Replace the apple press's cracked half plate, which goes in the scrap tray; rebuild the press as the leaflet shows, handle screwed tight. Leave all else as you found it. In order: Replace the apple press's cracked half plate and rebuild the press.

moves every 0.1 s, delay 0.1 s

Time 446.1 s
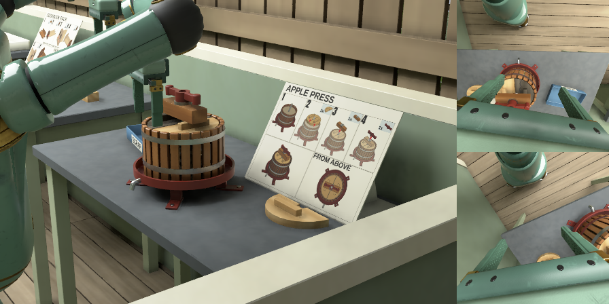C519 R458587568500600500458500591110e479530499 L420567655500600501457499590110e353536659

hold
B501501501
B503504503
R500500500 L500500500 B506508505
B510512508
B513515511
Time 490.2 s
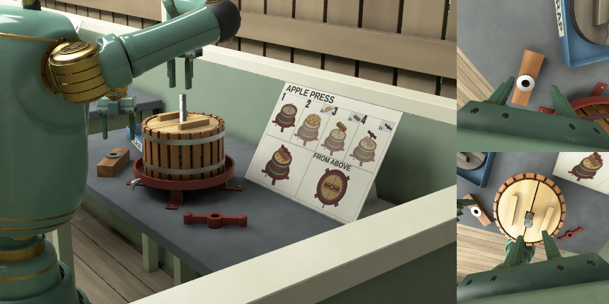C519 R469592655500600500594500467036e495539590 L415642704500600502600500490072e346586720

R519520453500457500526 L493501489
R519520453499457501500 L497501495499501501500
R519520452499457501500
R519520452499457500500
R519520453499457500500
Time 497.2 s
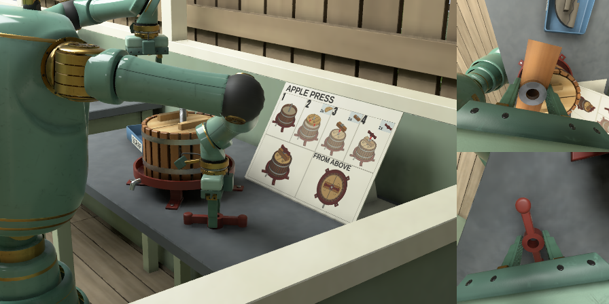C519 R492661599500600500511500599040e505569538 L446593679498600500595501531048e384552718

L547481468500481499500
L543485471500482499500
L532497479500487499500
L519509487500492499500
L509513494
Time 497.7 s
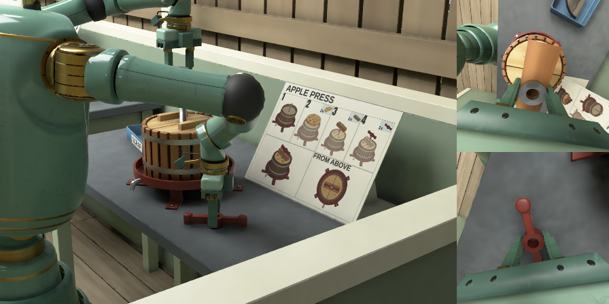C519 R492661599500600500511500599040e505569538 L468588664499600501581501558048e406542701

L503511499
L500506500
L499501500
hold
hold
hold
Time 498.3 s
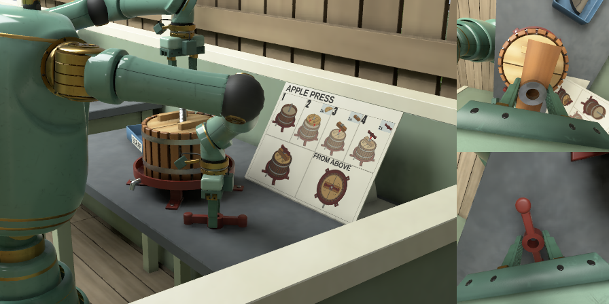C519 R492661599500600500511500599040e505569538 L469592664499600501580500560048e408545700

L499500501
L498502502
L498503501
L499503501
L500503500
L500504500
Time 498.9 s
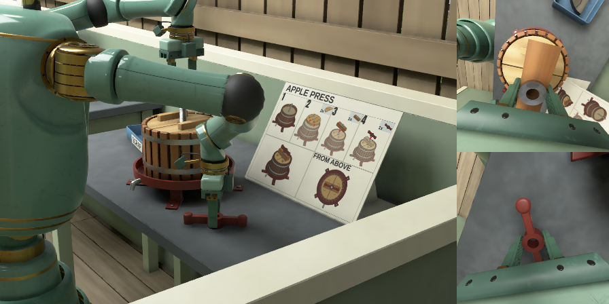C519 R492661599500600500511500599040e505569538 L469594664499600501580500560048e408546701

L499503499
L499502500
hold
hold
hold
L500504499
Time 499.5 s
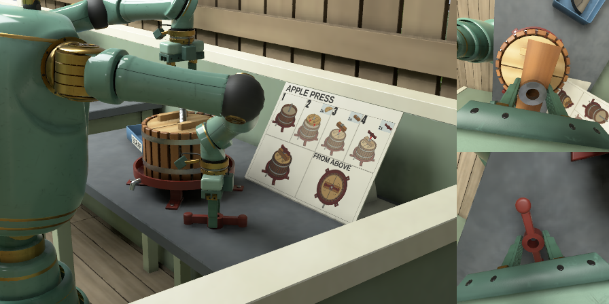C519 R492661599500600500511500599040e505569538 L469596664499600500580500560048e408548701

L499511499
L499517500
L499521500
L500521500
L500518500
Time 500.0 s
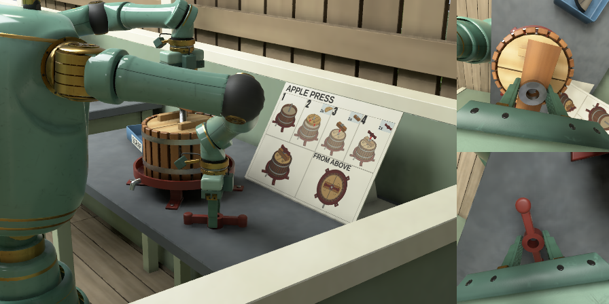C519 R492661599500600500511500599040e505569538 L469603664499600500580500560048e408553702

L499512500
L499507499500500499524
hold
hold
L500500501
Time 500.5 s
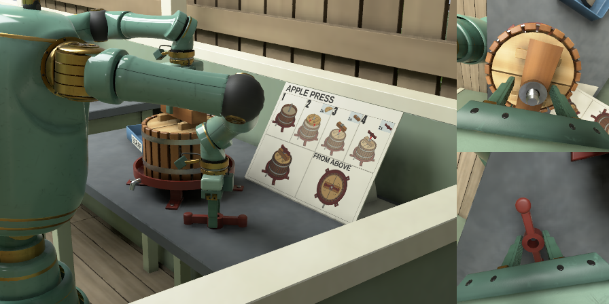C519 R492661599500600500511500599040e505569538 L468609664500600500580500560072e408557702

hold
hold
hold
R500491500 L499492499
R500480500 L499483499
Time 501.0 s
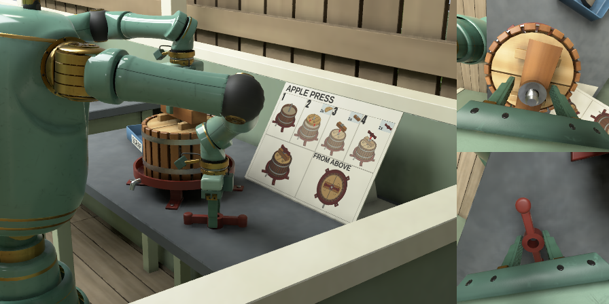C519 R492660599500600500511500599040e505569538 L469609664500600500580500560072e408557702

R500462501 L499470499e500482498
R499446501 L499460500e501477496
R499438503500501500500 L499463505
R498437506500502500500 L498472512
R496438513499503500500e499470506 L496484527
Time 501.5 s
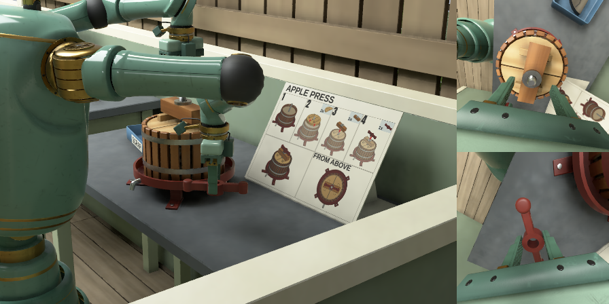C519 R492636600500600500512500599040e505559533 L469592666500600501580500560072e407547702

R493440520499504500500e501470514 L494493541
R490444530500506500500e502472525 L492498551
R487450537500508500500e502474535 L492500555
R484455544500510500500 L493498557
R482462548500511500500 L492498556
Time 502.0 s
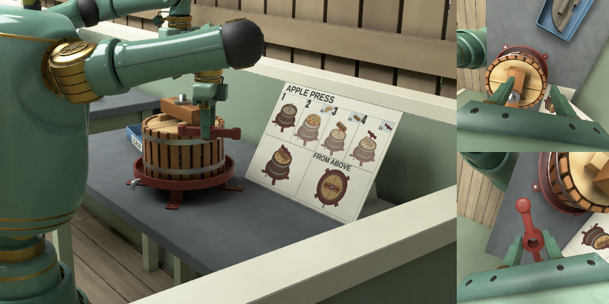C519 R487607614500600499523501597040e505544543 L465589690500600500580500560072e398547709

R481469552500512499500 L492498556
R480475555501513499500 L492499556
R479478556501513499500 L493499556
R479479555501512500500 L493498552
R480480553501512500500 L494499542
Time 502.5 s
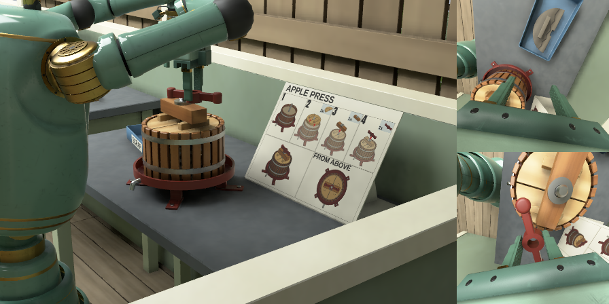C519 R476592643500600499545501589040e501535572 L461589721499600499580501560072e392550714

R482485548501511499500 L496499530
R487497536501508499500 L498499518
R492508522501505500500 L499499509
R497512509501503500500
R500509502
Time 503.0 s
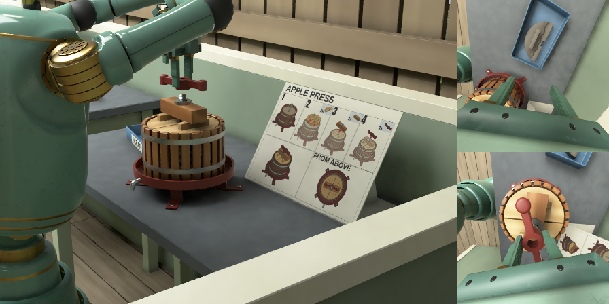C519 R469591663499600499559501581040e491534594 L459589733499600500580501560072e392551714

R500504499
hold
R500499499
hold
hold
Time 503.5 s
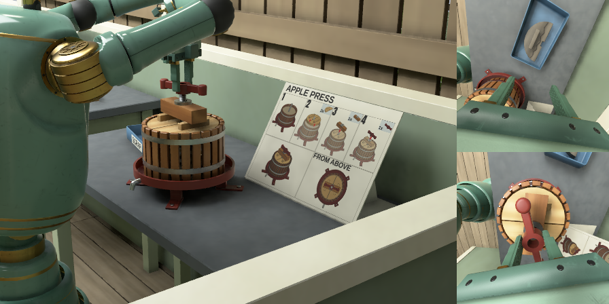C519 R469593663500600500559500581040e491536594 L459589733499600500580500560072e392551714

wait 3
L499499499
hold
hold
L499499499
R498499500
R497501501
R498502501
R499503500
R499503499
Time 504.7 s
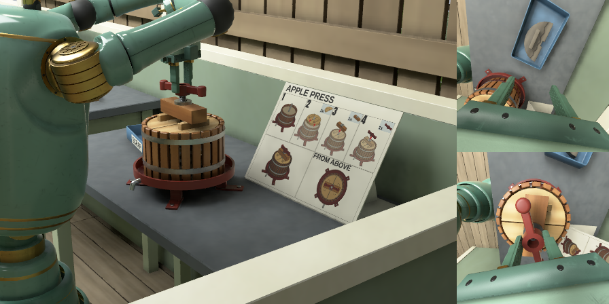C519 R469594663500600500559500581040e491537595 L459588733499600500580500560072e392551714

R499503499
R499503500
R499504500
R500498500
hold
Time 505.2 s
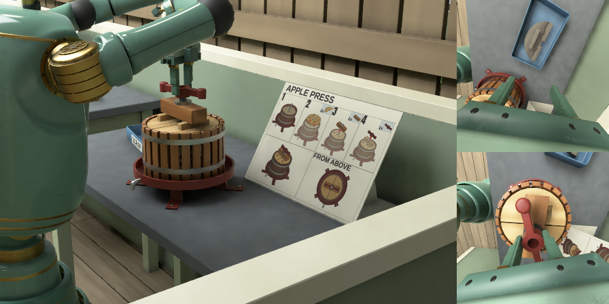C519 R469595663500600500559500581040e491538595 L459588733499600500580500560072e392551714

hold
hold
hold
hold
R499498500500501500500
R499498500500510500500
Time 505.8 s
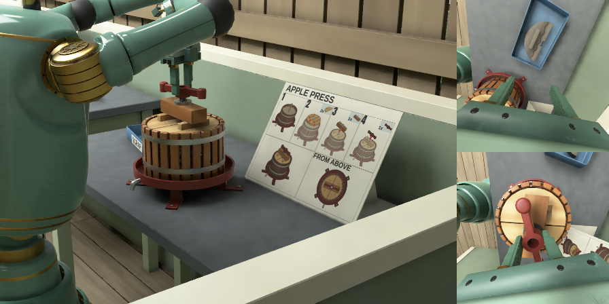C519 R469595663500600500559500581040e491538595 L459588733499600500580500560072e392551714

R499499500500522500500
R500499500500535500500
R500499500500545500500
R500499499500550500500
R500499499500551500500
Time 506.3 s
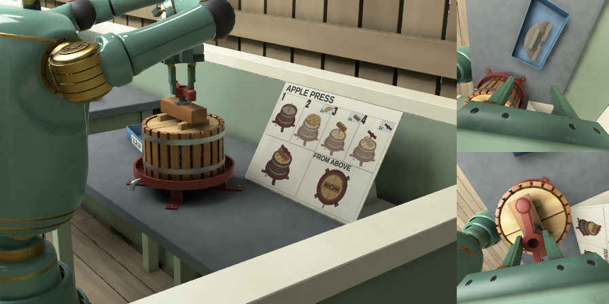C519 R469596663500600500594500533040e492539595 L459588733499600500580500560072e392551714

R499499499500551500500
R499499499500550500500
R499500499500550500500
R499500499499549500500
R498500499499540500500e501509502
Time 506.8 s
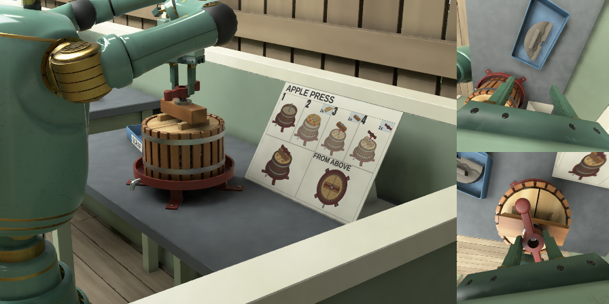C519 R470596663500600501581500442040e493542595 L459588733499600500580500560072e392551714

R498501500499528500518
R498501500500515500500
hold
hold
R500499499
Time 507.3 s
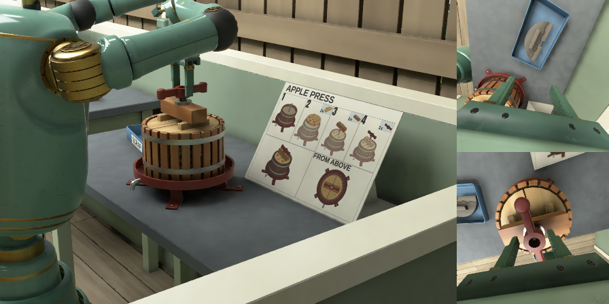C519 R469596664500600501555501417058e493545595 L459588733499600500580500560072e392551714

R500492499
R499484499
R499479497
R499479494500500500460
R498486485500500500460
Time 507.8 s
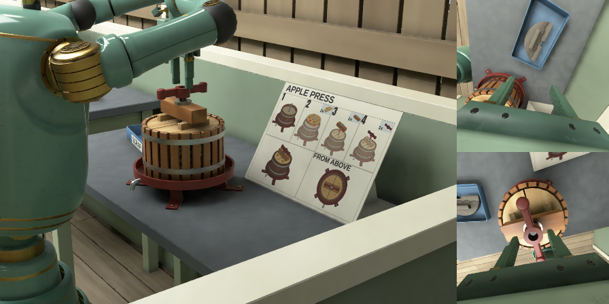C519 R469589663500600500556501417058e493541595 L459588733499600500580500560072e392551714

R496494477500500500460
R496501474499500500481
R496505477
R497512486
R498518494
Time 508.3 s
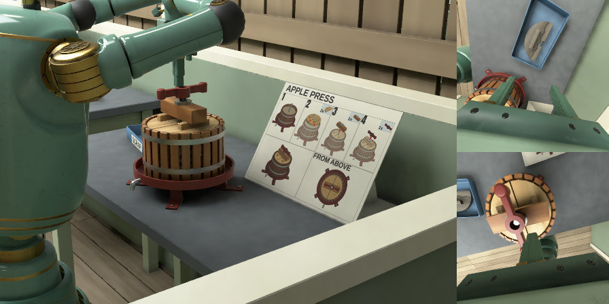C519 R468588652500600500556500417000e497540587 L459588733499600500580500560072e392551714

R499516498
R499510499
hold
R500501499
hold
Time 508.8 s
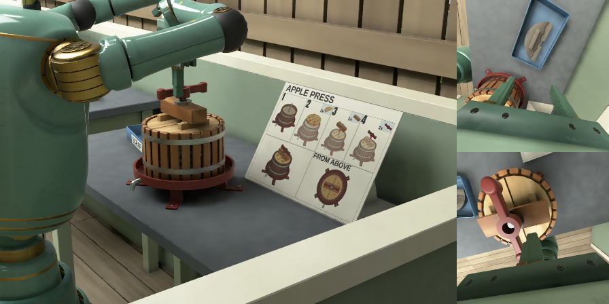C519 R467595651500600500556500417000e498544586 L459588733499600500580500560072e392551714

hold
R491499503
R483499507
R477500515
R478500525
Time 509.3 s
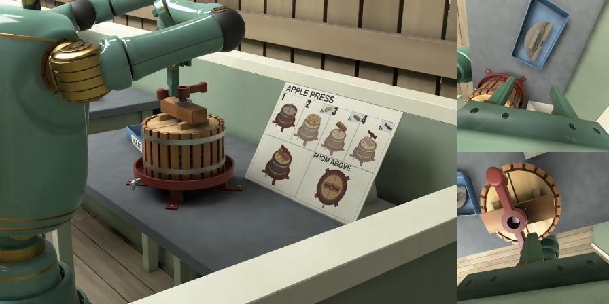C519 R463595653500600500556500417000e497544589 L459588733499600500580500560072e392551714

R486500537
R499500544
R517500540
R534500529
R544500510
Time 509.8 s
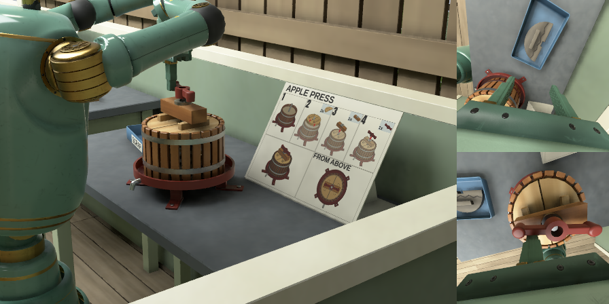C519 R463595672499600499556499417000e487544604 L459588733499600500580500560072e392551714

R545500491
R536500472
R521500459
R500500455
R480500458
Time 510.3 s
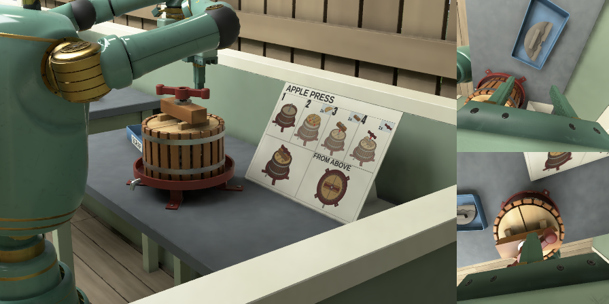C519 R480596664499600500556500417000e494543593 L459589733499600500580500560072e392551714

R464500472e507505488
R454499488
R455500509
R464500527
R481501540
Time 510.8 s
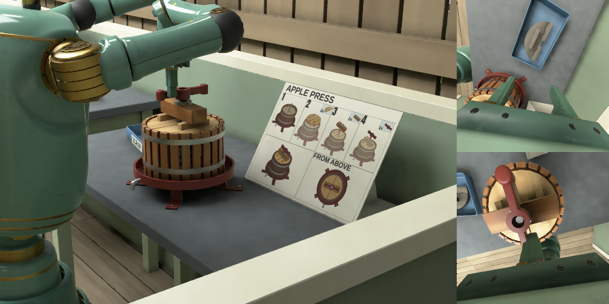C519 R461596655500600500555500417000e496545590 L459588733499600500580500560072e392551714

R499501545
R520501539
R536500528
R545500509
R544500489
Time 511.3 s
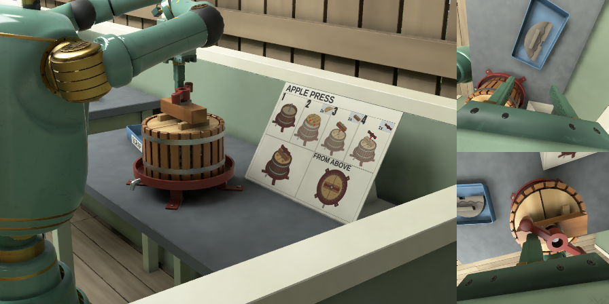C519 R468596674499600499556499417000e486544605 L459588733499600500580500560072e392551714

R535500470
R519500458
R498500455
R478499459
R463499474
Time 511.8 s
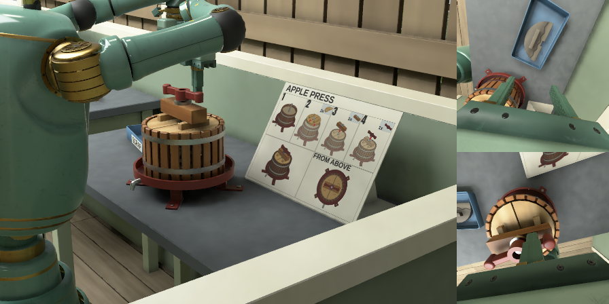C519 R478597657500600501556501417000e497544589 L459588733499600500580501560072e392551714

R454500490
R456500511
R465500529
R482500541
R501501545
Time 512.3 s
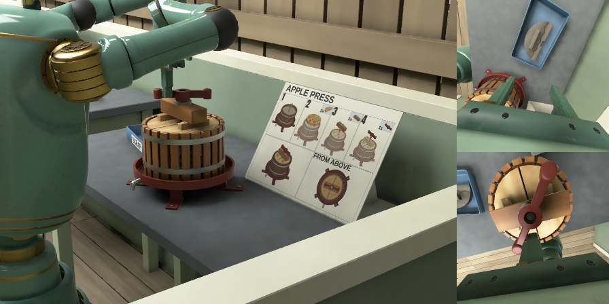C519 R458597660500600499556499417000e494544595 L459588733499600500580500560072e392551714

R522501538
R537501526
R545500506
R544500488
R534499475
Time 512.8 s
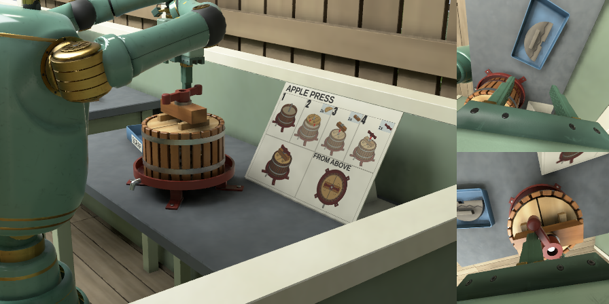C519 R474598673499600499556500417000e487544603 L459589733499600500580500560072e392551714

R520500470e522504469
R508500474e516503476
R501500482
R499499490
hold
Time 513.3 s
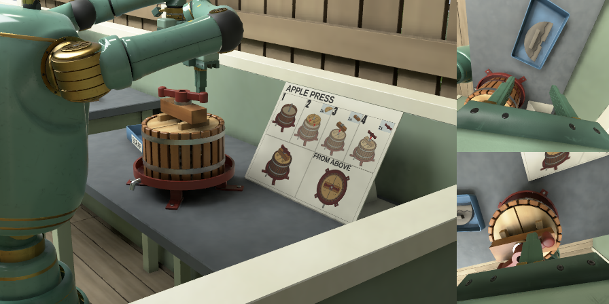C519 R481598661500600500556500417000e496545591 L459588733499600500580500560072e392551714

hold
hold
hold
R498499497
R498499495
R498499494
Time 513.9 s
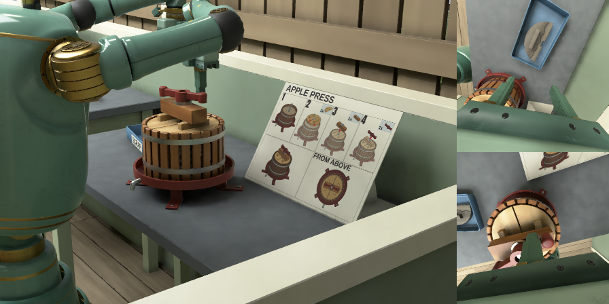C519 R481598660500600500556500417000e497545590 L459589733499600500580500560072e392551714

R498500494
R497500494
R497500494
R497500493
R496500493
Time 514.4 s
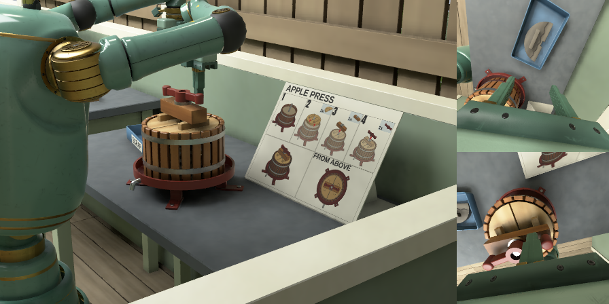C519 R480598658500600500556500417000e498545588 L459589733499600500580501560072e392551714

R495500492
R494500492
R493499491
R492499490
R499499498500500500500
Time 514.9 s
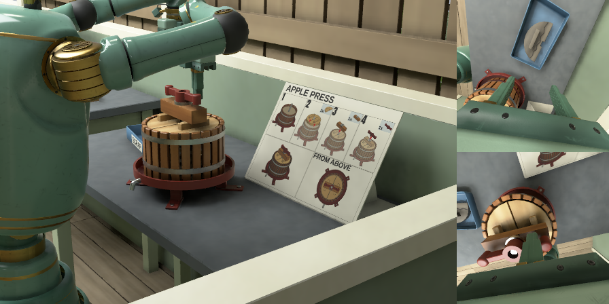C519 R480598656501600501555500417000e499545586 L459589733499600500580501560072e392551714

hold
hold
R499500499499500501500
hold
hold
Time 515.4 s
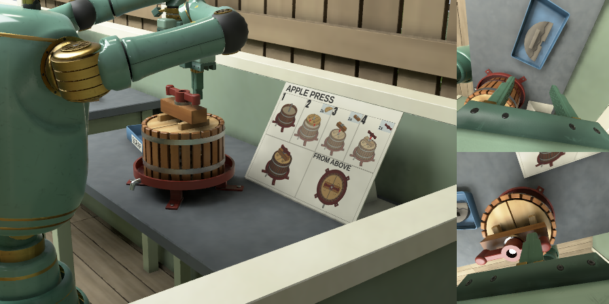C519 R480598656500600501555500417000e499545586 L459589733499600500580500560072e392551714

R501497504499499500500
R503493508
R503482507
R502472501500500500540
R507473489500501500540
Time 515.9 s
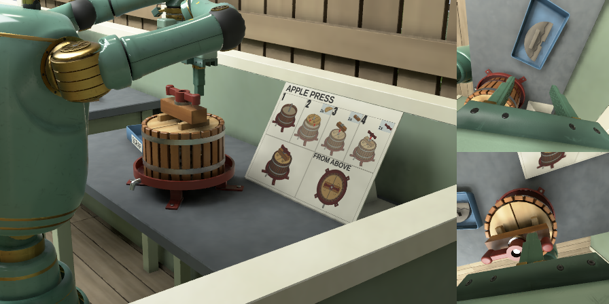C519 R481594658500600499556500417000e497543588 L459589733499600500580500560072e392551714

R514483478500501500540
R522493464500500501540
R528500454
R531503449
R530503449
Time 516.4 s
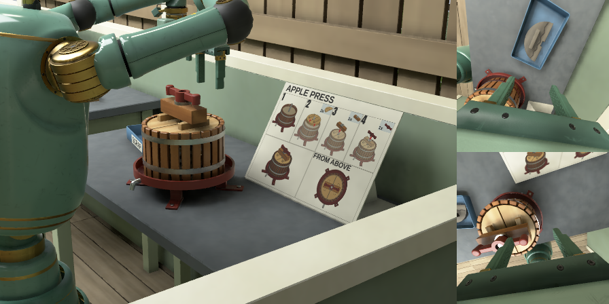C519 R490587644499600500556500417079e502538573 L459589733499600500580501560072e392551714

R525502458
R519502468
R512501480
R506500489
R502500495
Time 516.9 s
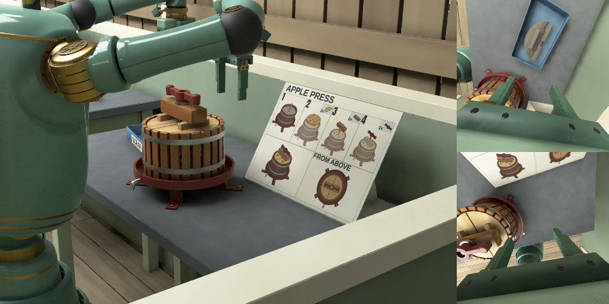C519 R502588624499600500556501417079e505540552 L459588733499600500580500560072e392551714

hold
hold
hold
hold
hold
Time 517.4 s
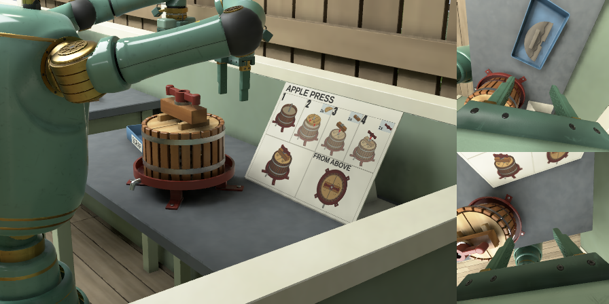C519 R503588623499600500556500417079e505540551 L459588733499600500580500560072e392551714

hold
hold
hold
hold
hold
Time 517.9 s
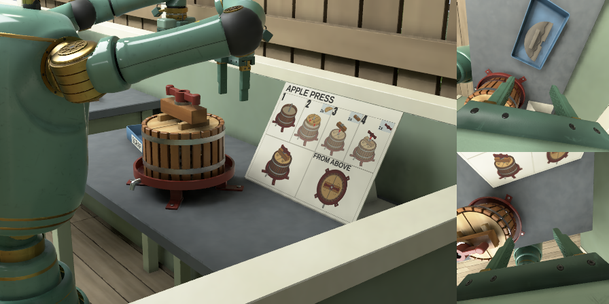C519 R503588623499600500556500417079e505540551 L459588733499600500580500560072e392551714

done
